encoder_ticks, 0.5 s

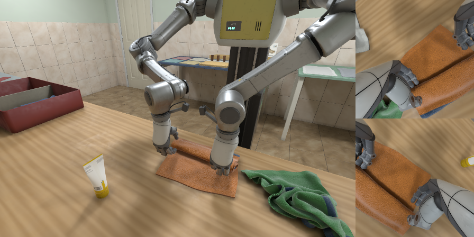R joints 48 32 -69 86 64 -82 60, 540 -120 59, -71 -1 -71, 71 2 -71, 33, tips 15 26 134, 25 75 135, 6 75 135, -12 76 131. L joints 76 28 -111 87 90 -51 74, 534 75 59, -71 -2 -71, -71 -2 71, 32, tips 15 -27 134, 25 -75 135, 6 -75 135, -11 -76 131. Torso joints 873. Base. Camera 1045 192 473, -77 -45 -45, -50 86 -1
2594,2410,1259,3031,2777,1114,2727,33,15,26,134,25,75,135,6,75,135,-12,76,131,2914,2372,783,3037,3069,1469,2894,32,15,-27,134,25,-75,135,6,-75,135,-11,-76,131,873,0,0,2048

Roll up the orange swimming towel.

2588,2428,1260,3077,2746,1118,2755,51,13,16,134,25,86,135,6,86,135,-12,86,131,2929,2389,767,3087,3010,1488,2958,48,13,-17,134,25,-84,135,6,-84,135,-11,-85,131,873,0,0,2048
